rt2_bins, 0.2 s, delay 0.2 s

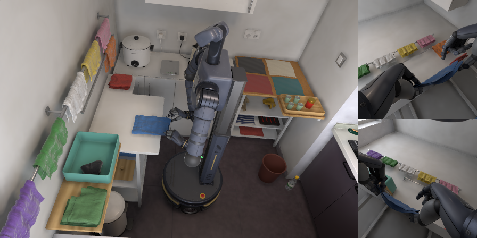R 259 -69 14, 87 42 -26, 24 12 96, 26, tips 15 18 125, 15 76 126, 6 43 74, -10 41 66, -21 39 59. L 268 64 4, 83 -37 -42, -38 17 -91, 0, tips 15 -38 125, 16 -54 126, 6 -43 74, -10 -40 66, -21 -39 59. Base. Camera 257 1202 1370, -4 -69 -73, -99 -4 9

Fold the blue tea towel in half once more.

0 128 128 129 129 127 128 186 128 128 128 128 128 128 128 128 128 128 128 128 128 128 128 128 128 128 129 129 128 254 128 126 127 128 129 127 128 128 128 128 128 128 128 128 128 128 128 128
